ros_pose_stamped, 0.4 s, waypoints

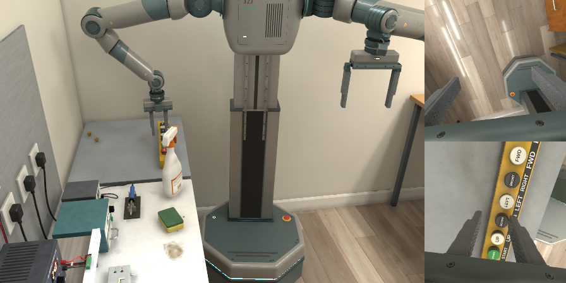R 14 -448 85, 0 0 -100, -23 97 0, 48. L 501 304 443, 0 0 -100, 0 -100 0, 128. Base. Camera 1694 -130 948, -88 -4 -48, -4 100 -1
right_pose: {position: {x: 0.0137, y: -0.4483, z: 0.0849}, orientation: {x: 0.118, y: -0.993, z: 0.002, w: 0.001}}
right_gripper: {position: 0.0484}
left_pose: {position: {x: 0.5013, y: 0.3044, z: 0.4429}, orientation: {x: 1.000, y: 0.000, z: -0.001, w: 0.000}}
left_gripper: {position: 0.1280}
base: {forward: 0.0000, left: 0.0000, turn_left: 0.000}

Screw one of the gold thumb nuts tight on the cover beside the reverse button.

right_pose: {position: {x: -0.0293, y: -0.5908, z: 0.0858}, orientation: {x: 0.367, y: -0.930, z: 0.001, w: -0.001}}
right_gripper: {position: 0.0500}
left_pose: {position: {x: 0.5011, y: 0.3037, z: 0.4430}, orientation: {x: 1.000, y: 0.000, z: -0.001, w: 0.000}}
base: {forward: 0.0001, left: 0.0000, turn_left: 0.000}
